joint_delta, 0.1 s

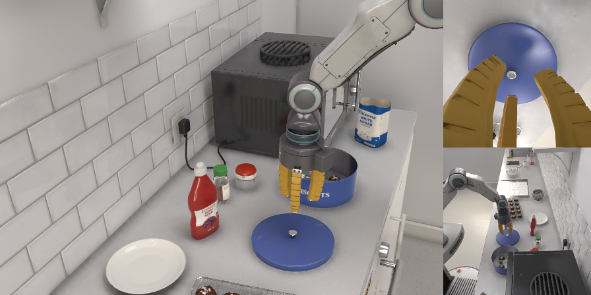R joints -25 41 98 40 -113, 474 190 94, 3 1 -100, -67 -74 -3, 43. Torso joints 487. Camera 85 946 689, 54 -69 -48, -81 -59 -5

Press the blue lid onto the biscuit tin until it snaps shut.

R472532469512527499
